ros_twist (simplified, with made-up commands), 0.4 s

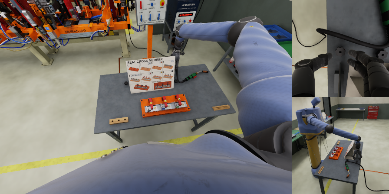R 938 -412 67, 0 1 -100, -100 -1 0, 46, tips 0 -35 177, 15 33 178, -15 33 178. Base. Head -8 58. Camera 127 -17 842, 52 -7 -85, -14 -99 0

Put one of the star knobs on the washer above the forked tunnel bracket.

twist: {linear: {x: 0.001, y: -0.001, z: -0.027}, angular: {x: 0.00, y: 0.00, z: 0.00}}
gripper: {position: 0.046}
thumb: {thumb_x: 0.000, thumb_y: 0.000, thumb_z: 0.000}
index: {index_x: 0.000, index_y: 0.000, index_z: 0.000}
middle: {middle_x: 0.000, middle_y: 0.000, middle_z: 0.000}
cmd_vel: {linear: {x: 0.000, y: 0.000}, angular: {z: 0.000}}
head: {pan: 0.00, tilt: 0.00}
